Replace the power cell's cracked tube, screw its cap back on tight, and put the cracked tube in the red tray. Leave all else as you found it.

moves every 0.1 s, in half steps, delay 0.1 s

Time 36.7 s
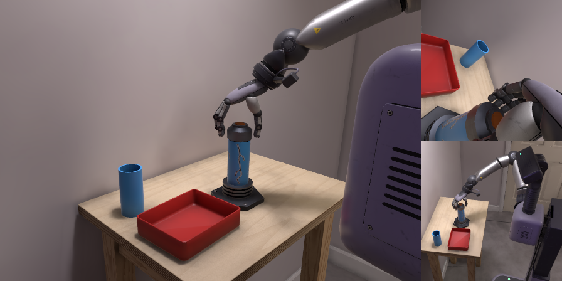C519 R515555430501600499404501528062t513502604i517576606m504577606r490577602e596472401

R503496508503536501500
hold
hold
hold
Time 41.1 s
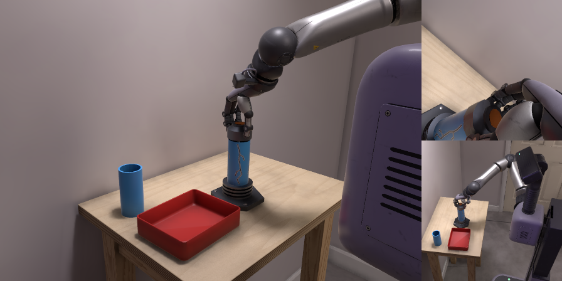C519 R516555432501600500432501573047t514510604i518568605m503570606r489564602e604490412

R504494495499400503500
R502494496501422504500
R501494497501452504500
hold
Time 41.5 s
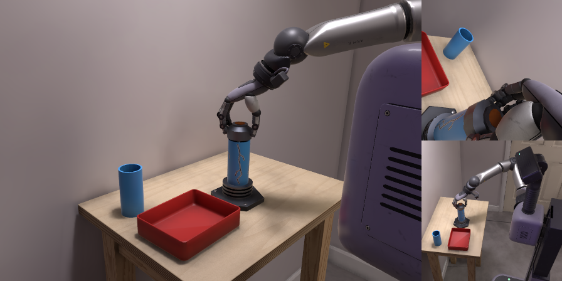C519 R516555432500600500404500530047t514510604i518568605m503570606r489564602e610496413

hold
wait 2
R499498498500500500500t497519497
hold
hold
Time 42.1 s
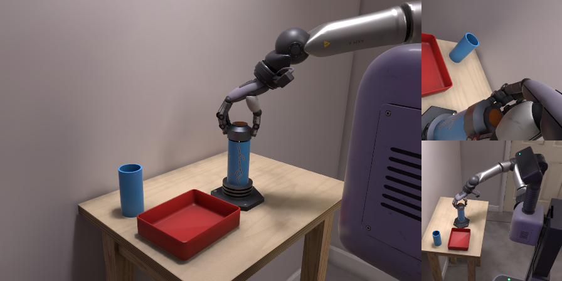C519 R516555431500600500404500528047t513510604i518568605m503570606r489564602e610497413

hold
R499500498
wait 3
R499496498500504500500t498516498i499493500m501494499
R501494497500506500500t499507500i500497500m500497500r500499500
Rt500499500i500501500m500501500r500501500
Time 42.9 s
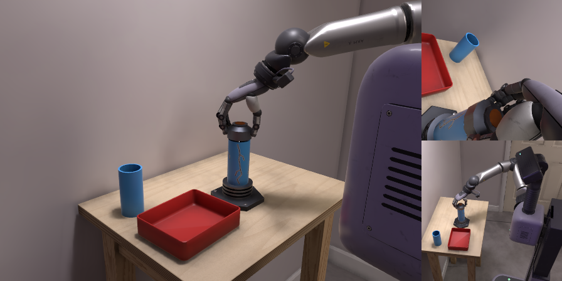C519 R516555431500600500404500529047t513510604i518569605m504570606r489564602e610497413

R501494497500506500500t500498500i500502500m500502500r500502500
R499496498500520500500t500497500i500503500m500503500r500503500
R498496497500542500500t500496500i500504500m500504500r500504500
R496498498500572500500t500494500i499506500m500506500r500511500
